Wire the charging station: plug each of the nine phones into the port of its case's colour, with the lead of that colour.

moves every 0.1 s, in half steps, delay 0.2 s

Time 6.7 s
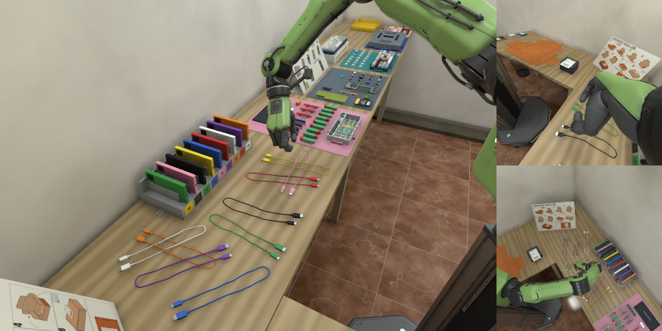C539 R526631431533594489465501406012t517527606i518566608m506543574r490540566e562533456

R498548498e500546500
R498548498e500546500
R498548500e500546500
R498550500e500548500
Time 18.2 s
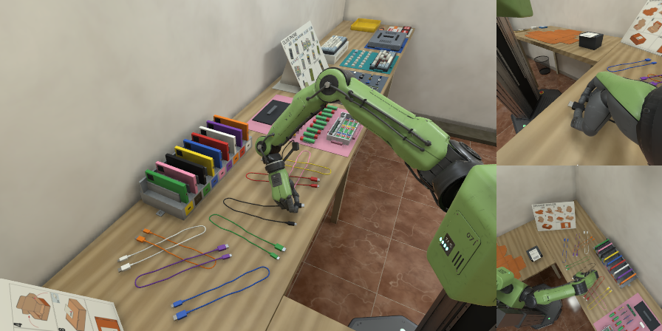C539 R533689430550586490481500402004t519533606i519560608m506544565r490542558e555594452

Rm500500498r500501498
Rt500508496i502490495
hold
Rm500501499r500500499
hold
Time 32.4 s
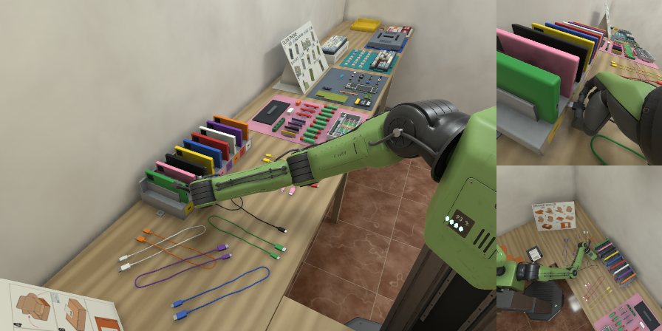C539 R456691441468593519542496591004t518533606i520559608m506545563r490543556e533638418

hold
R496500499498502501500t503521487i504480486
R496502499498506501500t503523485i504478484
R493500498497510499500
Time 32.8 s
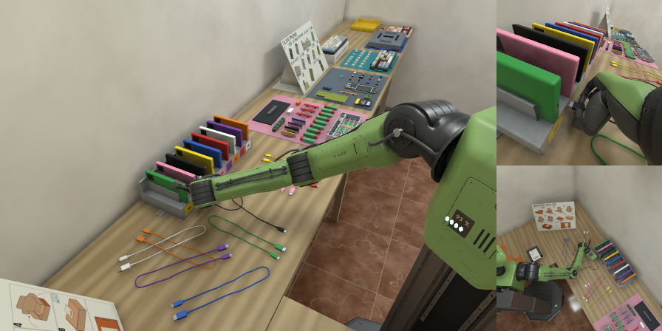C539 R456691441468593519542496591004t518533607i519559608m506545563r490543556e533638418

R492500501497510499500
R488500502498508501500
R487500505498504501500
R487500506498502501500
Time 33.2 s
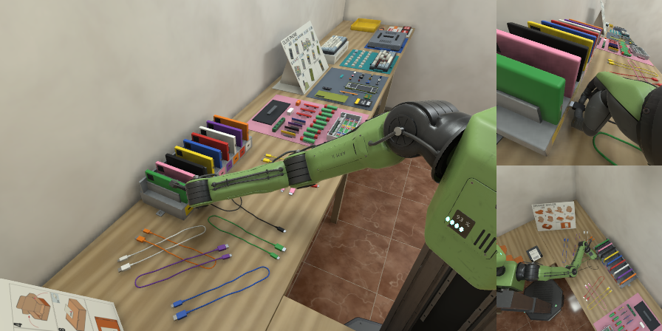C539 R455691441470593520548497588004t518533607i518559608m506545563r490543556e530637416

R486500507
R484498508498502501500
R482498508
R482498508
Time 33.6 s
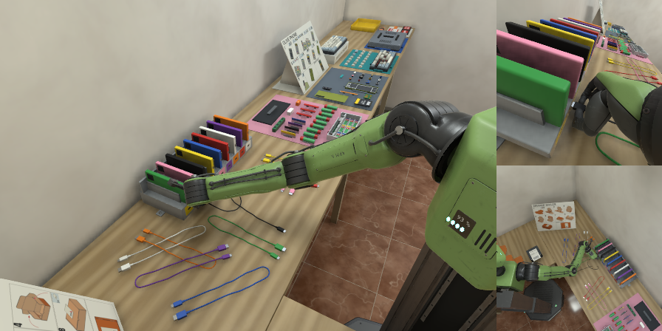C539 R454691441470593519549498587004t516533607i518559608m506545563r490543556e529637415

R483498506498500501500
R481496507
R480496509499500503500t507523485
R480496509499498503500t505523485
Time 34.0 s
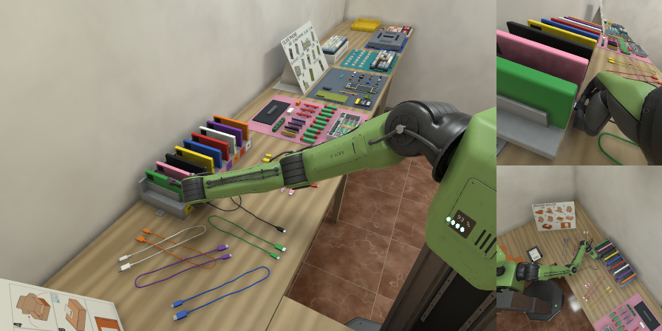C539 R453691442471594518550499587004t515533607i518559608m506545563r490543556e527636414

R480496509
R478496510
hold
hold
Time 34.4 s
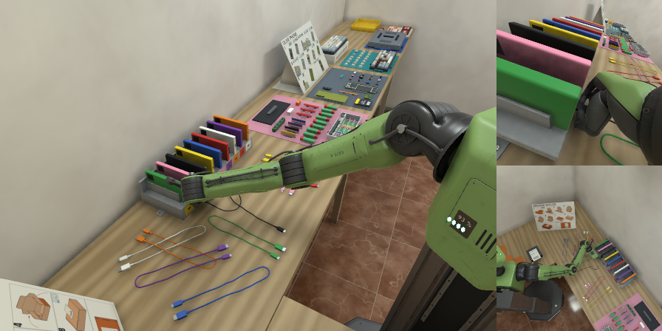C539 R452691443470594518550499587003t513534606i518560609m506545563r490543556e526636414

hold
R491498503500500500500t504512494i502487493
R500500500t501500500i500499500
R502500499502500499500t500498500i500501500
R504498499t500497500i500503500
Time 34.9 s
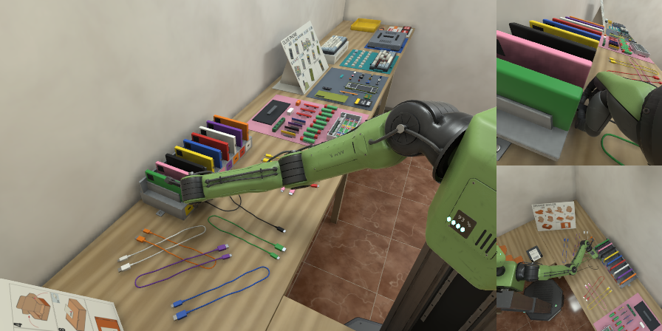C539 R452691442470594519550499587004t512534606i518560609m506545563r490543556e527636414

R503496497t500496501i500504499
R505494496501500497500t501494501i499506499m500499503r500499502
R514482491504500499500t503496500m500499506r500499505
R521470487508498497500t504498499i500502499r500499505
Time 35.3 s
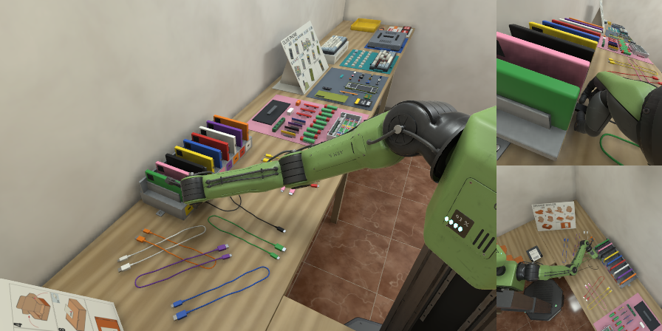C539 R453690442470594519550498587011t512529607i518565608m506545563r490543556e528636415

R526460478509486497500m500500506r500499506
R526456472512470498500m500500505r500499505
R526460470512456498500t501500500m500499505r500499504
R522468471512450498500
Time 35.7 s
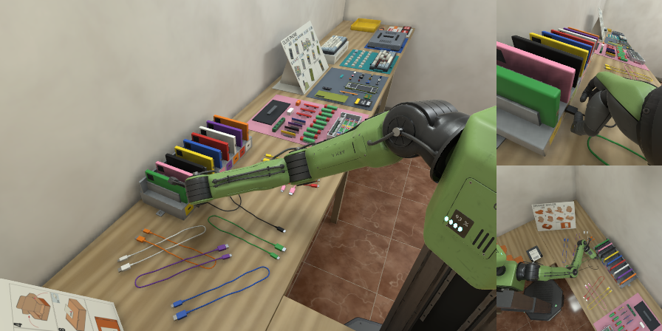C539 R458683438469593522541492591013t516527606i518567607m506544571r490541564e534637421

R517474475513446500500
R512480479513446500500
R510484480512446498500
R510488480514446497500
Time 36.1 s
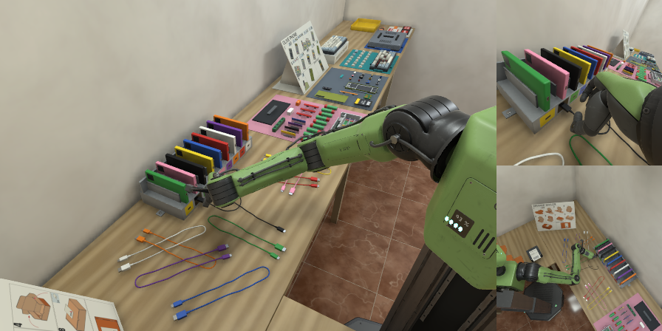C539 R461677433462591518504482598013t517527606i518567607m506543574r490540566e544632432

R512488479515446495500
R511486477516446490500
R511486475517448488500
R512488473518450485500
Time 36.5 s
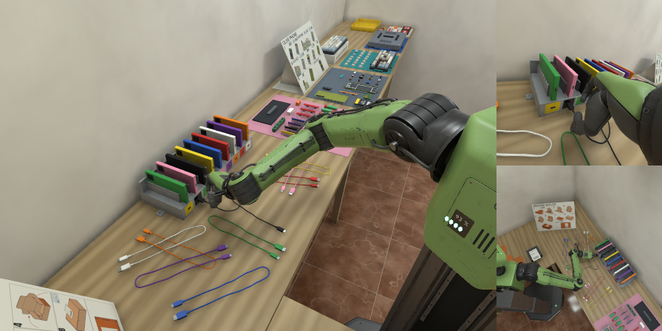C539 R463674429460591512466473590013t517527606i518567607m506543574r490540566e549620443

R514488472522450484500
R515488469523450481500
R515490465523452481500
R510498463519454483500
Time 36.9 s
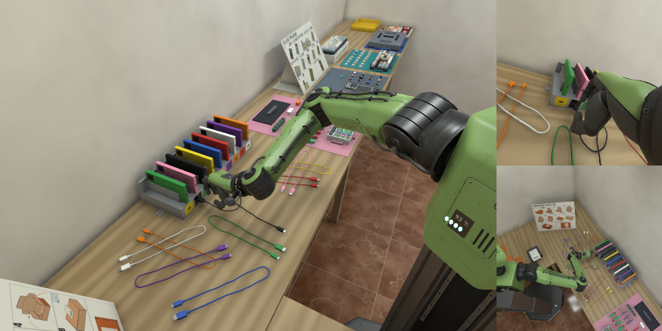C539 R466671423466593513433466567013t517527606i518567607m506543574r490540566e546604449

R488516466504454486500
R466536469485454488500
R457546473473456490500
R460542476468458492500
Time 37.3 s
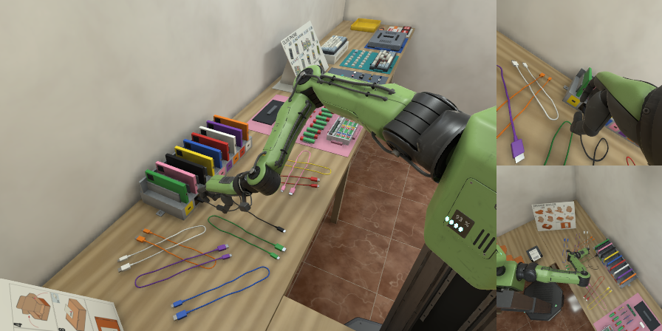C539 R465674416473596506412472539013t517527606i518567607m506543574r490540566e539592450

R468530479464460493500
R480520484464460493500
R490510489464458493500
R502500493464458493500
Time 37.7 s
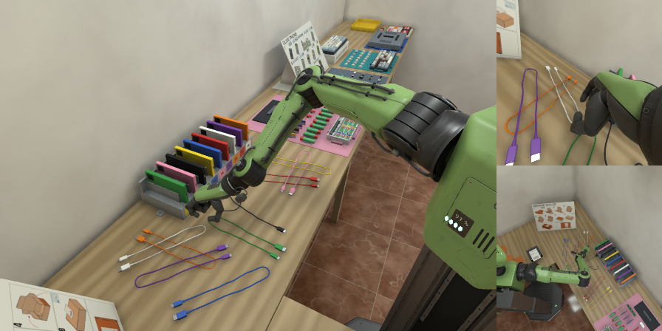C539 R459681410481595477403484517013t517527606i518567607m506543574r490540566e540593450

R512490498463458492500
R524480502465458491500
R533470510465458491500
R543460513466458493500
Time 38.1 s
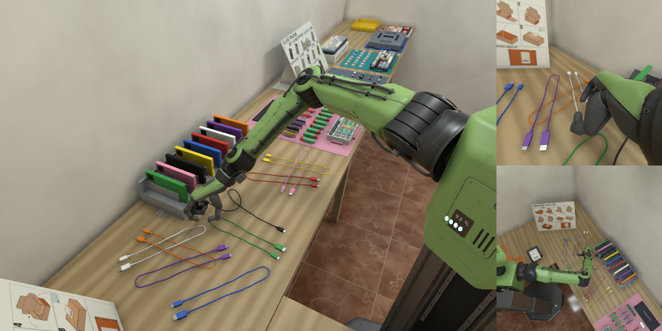C539 R462678409500585448401491486013t517527606i518567607m506543574r490540566e540593450

R550454510472456493500
R552454499483454493500
R548466473499452498500
R539482453514450504500
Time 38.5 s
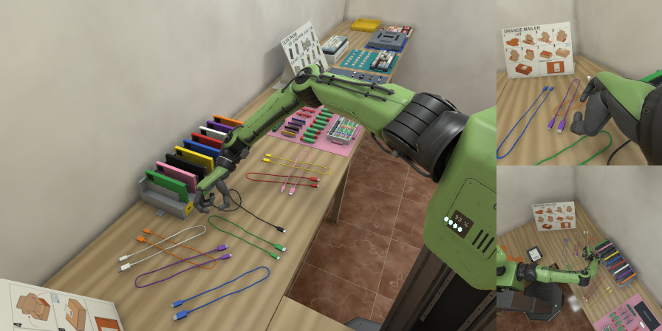C539 R471670411519576437408491462013t517527606i518567607m506543574r490540566e538591449

R530494447519454506500
R524500454519460506500
R518504466516468503500
R513504476513476502500
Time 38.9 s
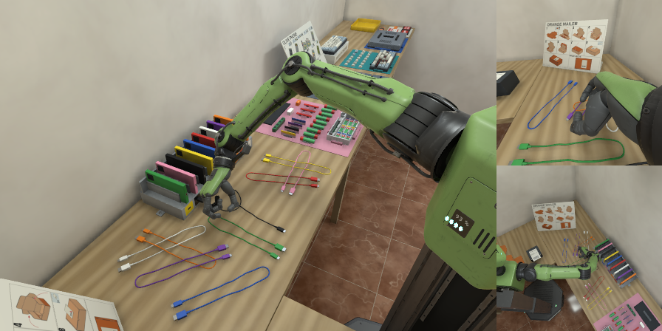C539 R478668402534583455425495434013t517527606i518567607m506543574r490540566e529581445

R506502487506486500500
R502500495
hold
hold
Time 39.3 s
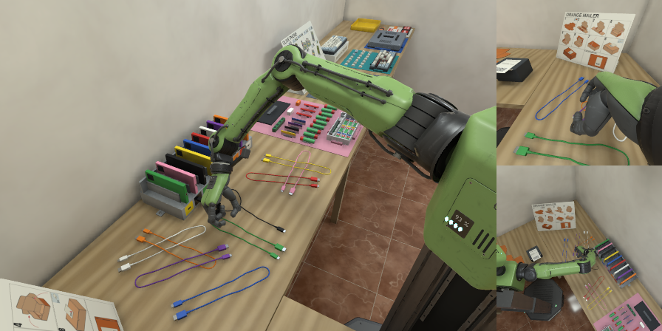C539 R480669399538585464434498425013t517527606i518567607m506543574r490540566e524577442

hold
hold
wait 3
B496500502
B485500507
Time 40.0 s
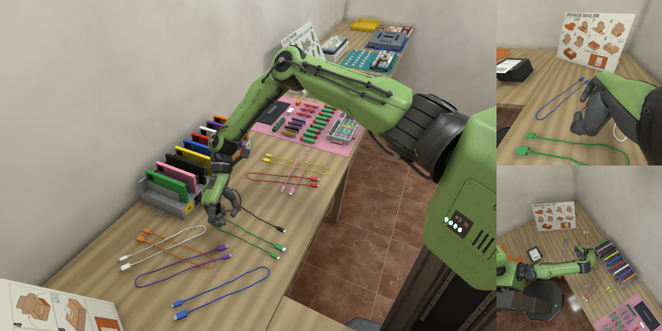C539 R480669399538585464433498425013t517527606i518567607m506543574r490540566e524577442

B469499517
B454498530
R508494499501500502500 B445497538
B442497538
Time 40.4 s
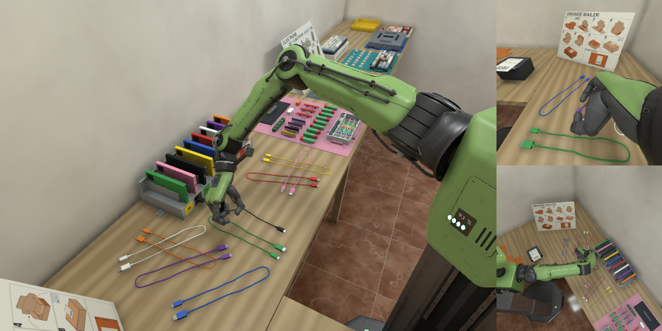C539 R486670401539585464434498425013t517527606i518567607m506543574r490540566e532577445

B443497536
B450497531
B463497524
B479498515
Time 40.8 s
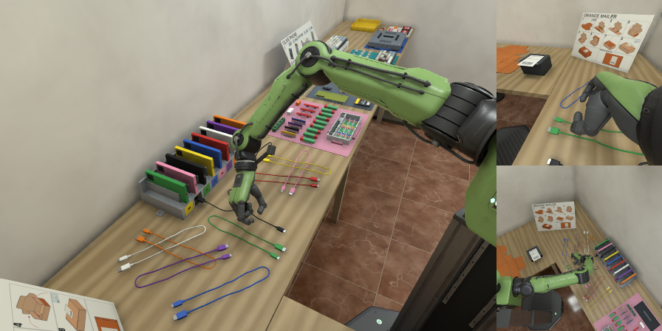C539 R504669401541585468441498419013t517527606i518567607m506543574r490540566e544577449

R495502497
R493504497
hold
hold
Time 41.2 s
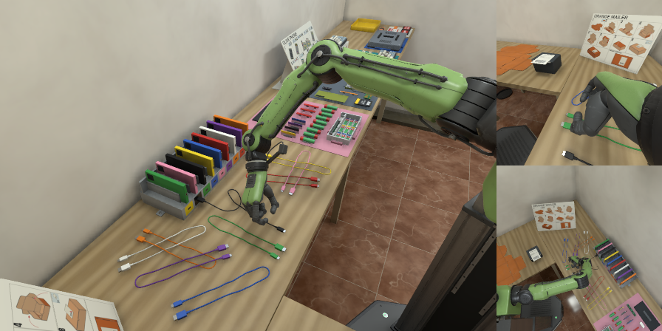C539 R508669400542585470444498417013t517527606i518567607m506543574r490540566e546577449

hold
hold
hold
hold
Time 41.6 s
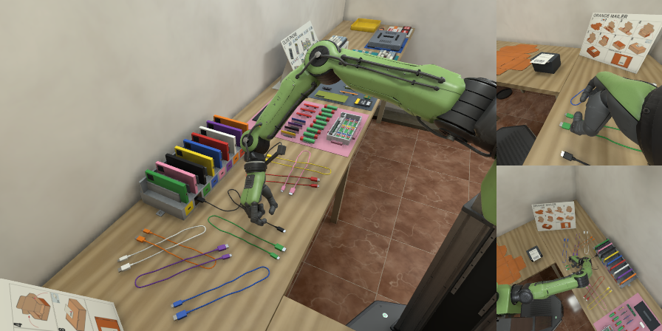C539 R508669401542585470444498417013t517527606i518567607m506543574r490540566e546577449

R500504500 B500500500
R502516500e500516500
R500532500e500532500
R500548500e500544500
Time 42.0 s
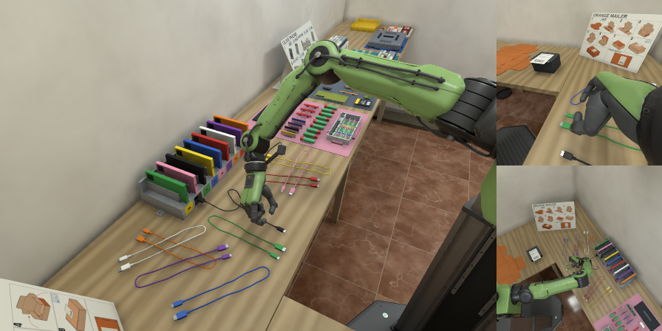C539 R508670401542585470444498417013t517527606i518567607m506543574r490540566e546578449

R498558500e502550502
R498558498e502550502
R498552498e500548500
R498548498e500546500
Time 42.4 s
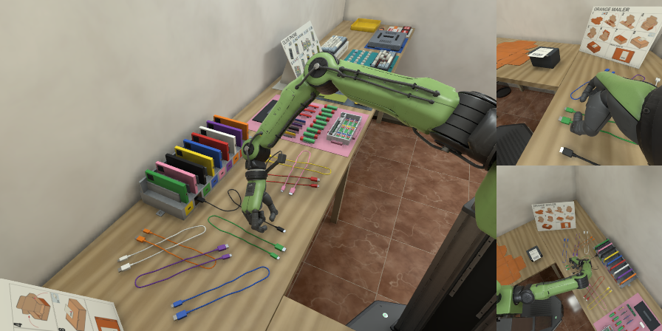C539 R509680401542586470443499418013t517527606i518567607m506543574r490540566e546588450

R498538498e498544498
R498520498
hold
hold
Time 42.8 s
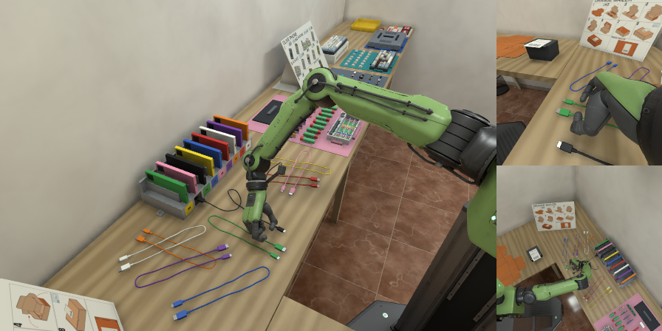C539 R508689401542585470444498417013t517527606i518567607m506543574r490540566e546597449

hold
hold
hold
hold
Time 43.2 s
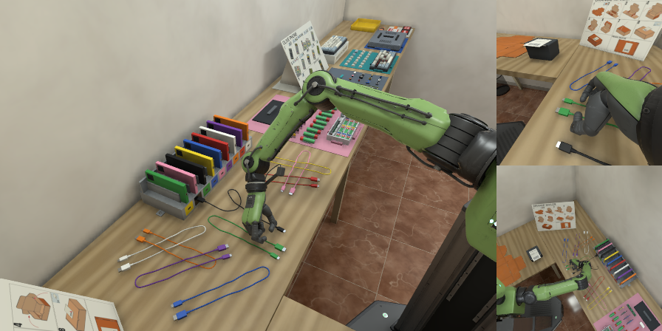C539 R508688401542586470444498417013t517527606i518567607m506543574r490540566e546596449

hold
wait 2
R511508494502496502500
R522516487502492502500
R530520486505490503500
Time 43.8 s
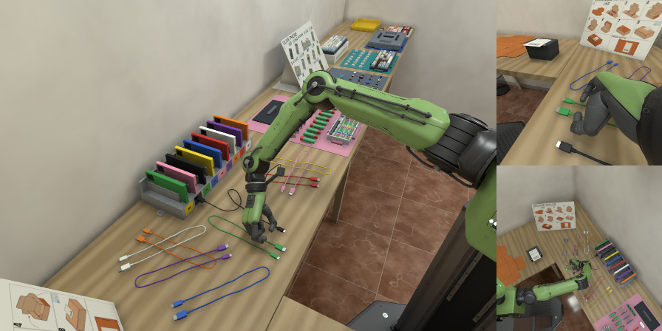C539 R509689400542586470445498417013t517527606i518567607m506543574r490540566e546596449

R530520486505490503500
R524520489503494504500
R516518491503498504500
R507514494503502504500
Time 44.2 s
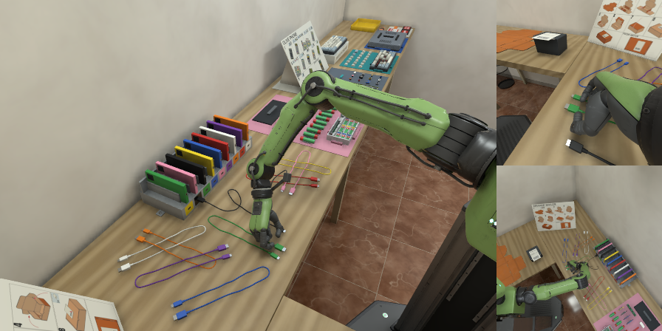C539 R515693398542587475450500413013t517527606i518567607m506543574r490540566e545596449

R504510499503502504500
R505506503
R505502505500500500500
R504500507500500498500
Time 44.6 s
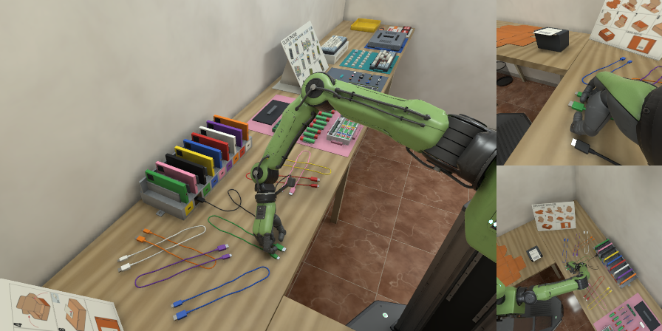C539 R516696398540588476449500414013t517527606i518567607m506543574r490540566e546597449

R504502509
R506502509500500498500
R508504509
R508504509i499499501
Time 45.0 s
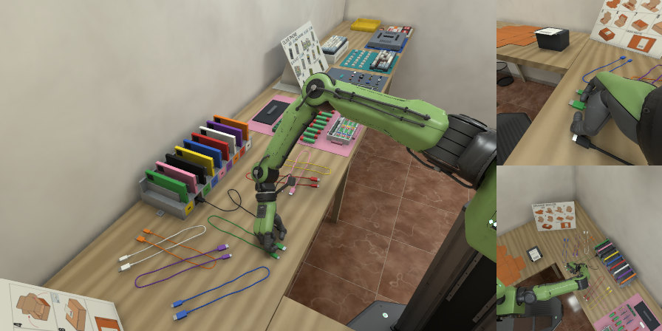C539 R517696399541588476450500414013t517527606i518567607m506543574r490540566e546598450

R506504507500500500500
hold
R500504502
R500506500502500502500i500500499
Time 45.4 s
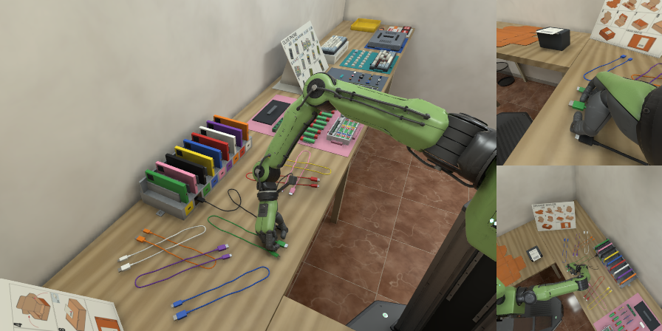C539 R518697400541588476449500414012t517527606i517566608m506543574r490540566e547598450

R500508500
R500508502503502504500t500501500i500501500
R500506502500502502500t499501501
hold
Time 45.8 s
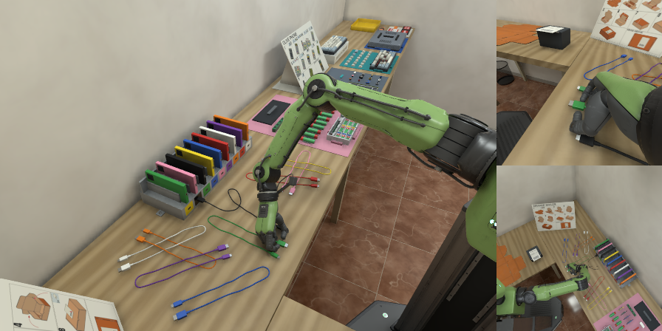C539 R518697400540589477449500414012t519528605i518566606m506543574r490540566e547598450

Ri499501502
Rt498500502
Rt497500502i499502502
hold
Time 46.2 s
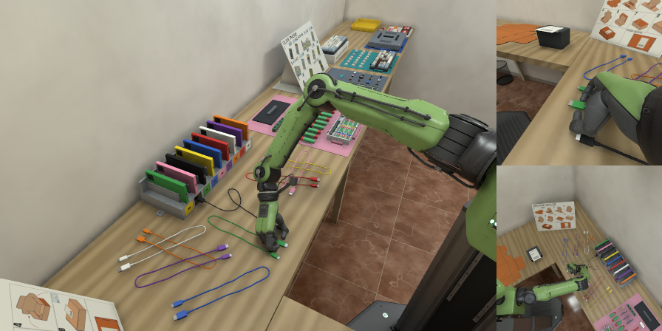C539 R518697400540589476449500414011t519528606i518566607m506543574r490540566e547598450

Rt498505501i500497501
Ri500496501
R502508502
Rt498503500i500496500
Ri500496501
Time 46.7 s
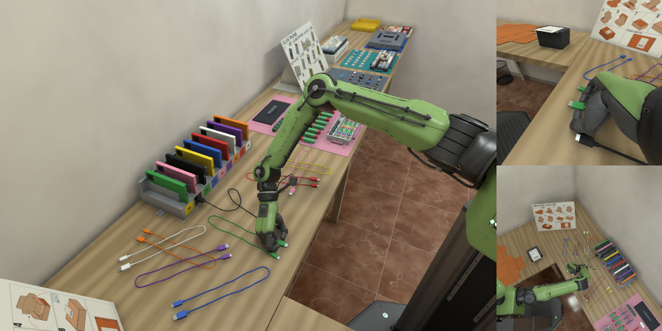C539 R517697400540589476449500414007t519531606i518563607m506543574r490540566e547598450

Rt498502500
Rt498503501
Rt499504499i500496499
Rt500512494i502488494m500500497r500500498
R503504504500500498500t501520489i504482489r500500497
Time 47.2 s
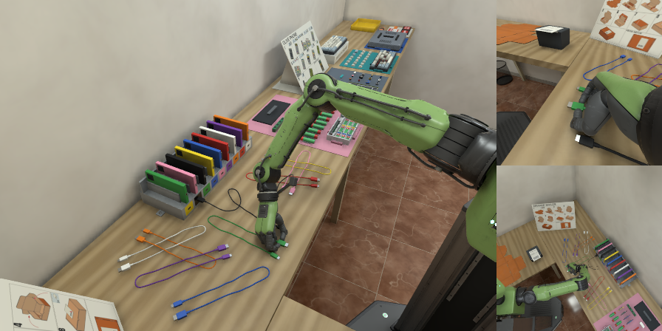C539 R517697400540589476449500414004t519532606i518561607m506543574r490540566e547598450

R503500504m500500497
R503496504499498496500i504481489m500500497r500500497
R502490502497496495500t501518489i504482490m500500497r500500497
R502480500494494491500t500516491i503485491m500500497
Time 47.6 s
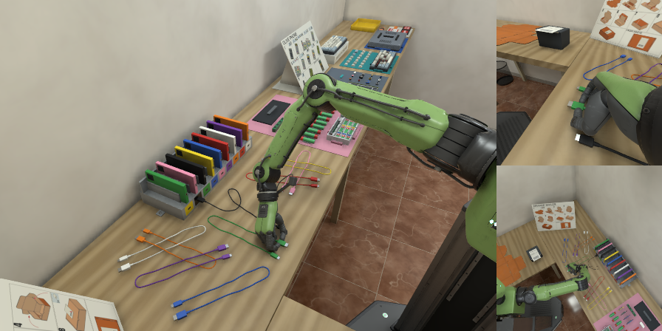C539 R518697400541588476450500414003t519534606i518560607m506543570r490540562e547598450

R500470498493494487500t499511494i502489494m500500497r500501497
R500464498493492485500t499506496i501493496m500500497
R500466500491492487500t499504497i500494497m500500497r500501497
R502478500i501495498m500500497
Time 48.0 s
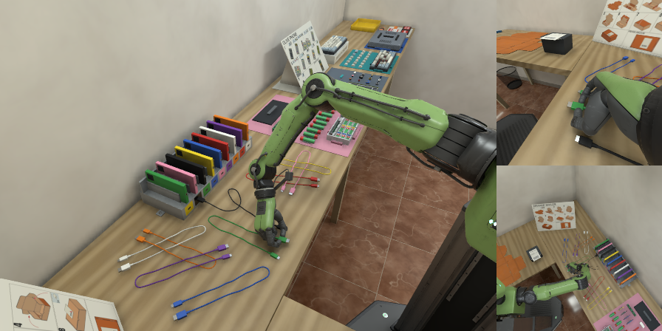C539 R518692400549583474454500411003t519533606i518560608m506543566r490541559e545596448

Rt500504498m500501498r500501498
hold
Ri501496498m500501499r500501499
Rm500501499
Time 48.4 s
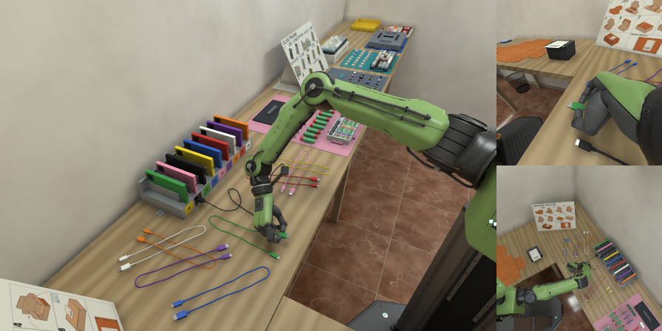C539 R518689400552581473455499410004t518533606i518560608m506544563r490543556e545596448

Rt500503499
Rt500506497i501493496
Rt500507497
Rt500508497i501491496
hold
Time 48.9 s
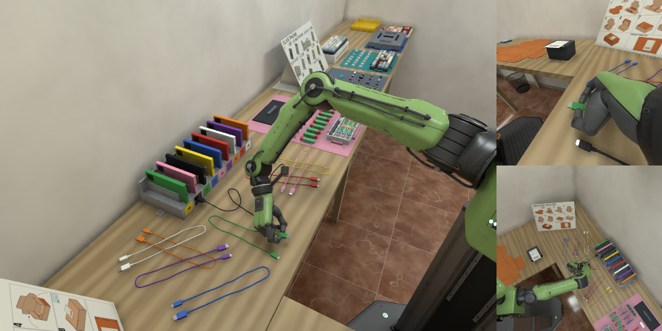C539 R518689400552581473455499410004t518533606i518560608m506545562r490543556e545596448

hold
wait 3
R500494500
R500480500e500480498
R500468500e500468498
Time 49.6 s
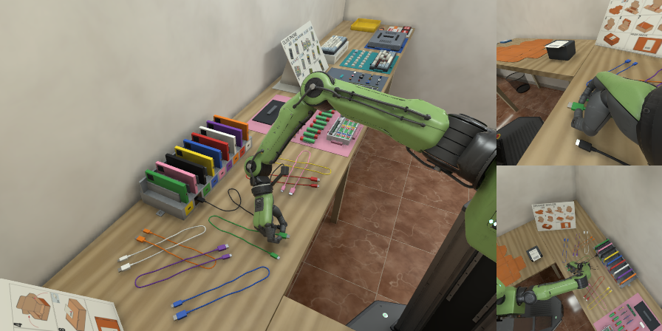C539 R518689400552581473455499410004t518533606i518560608m506545562r490543556e545596448

R502466500e500466498
R502476500e500476500
hold
hold
